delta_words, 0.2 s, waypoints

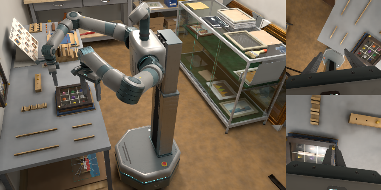R -589 1093 1473, 0 100 0, -30 0 95, 12. L -265 908 1115, 0 100 0, -84 0 55, 90. Base. Camera 1190, 1 63 78, 100 -2 0

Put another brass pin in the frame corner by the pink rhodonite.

R right 1 down 11 cw 1 close 12 L right 0 tipaway 0 B500500500
